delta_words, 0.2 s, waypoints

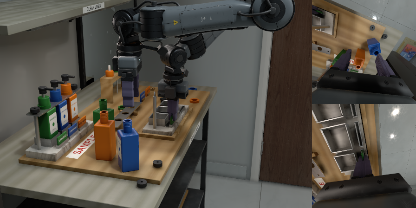R 56 511 1290, 0 100 0, 96 0 -29, 3. L -71 369 1075, 0 100 0, -12 0 -99, 72. Base. Camera 580, 0 34 94, 100 0 0

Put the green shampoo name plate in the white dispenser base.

R right 0 tipaway 0 open 12 L away 1 B500500500
